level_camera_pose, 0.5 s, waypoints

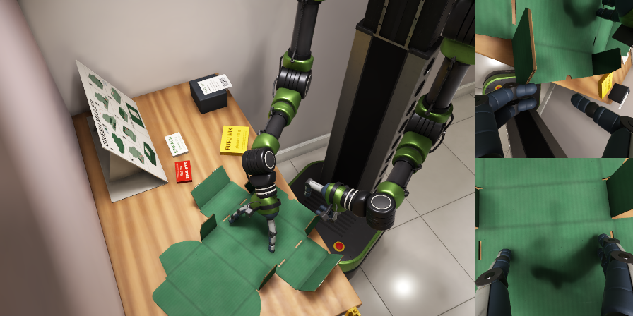R 30 1140 610, -31 90 -31, -75 -3 66, 126, tips 0 -76 145, 12 74 147, -12 76 146. L 212 1090 682, -46 81 36, -62 -58 52, 47, tips 0 32 129, 12 -32 131, -12 -32 131. Base. Camera 1158, -1 79 62, 100 1 0
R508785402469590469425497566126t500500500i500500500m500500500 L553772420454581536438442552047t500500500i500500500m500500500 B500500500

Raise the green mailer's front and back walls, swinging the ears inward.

R508788404468590472424494565119t500507503m500495502 L539767405459587528434451557047i500501500
